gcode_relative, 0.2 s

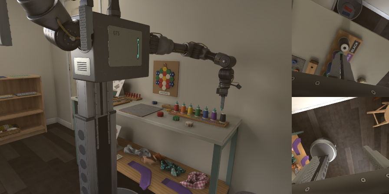R 427 -468 1249, 0 0 -100, 0 -100 0, 110. L 425 599 925, -1 0 -100, 19 -98 0, 4. Base. Camera 721 -604 1226, -60 77 -22, 79 62 2

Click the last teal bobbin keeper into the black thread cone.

T2 G91 G1 X8.6 Y-4.5 Z0.3 A0.0 B-0.2 C0.5 S0.2
